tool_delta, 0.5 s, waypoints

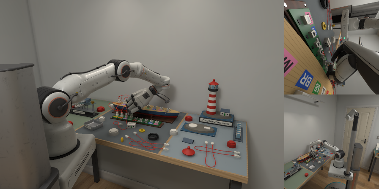R -89 486 1200, -66 68 31, -45 -3 -89, 6, tips 25 47 154, 25 87 157, 9 62 105, -14 57 93, -30 55 85. Base. Camera 534, -1 29 96, 100 2 0

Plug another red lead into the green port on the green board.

R499498500500500500494t499505501i501490500m500500500r500500500l501500499 B500500500
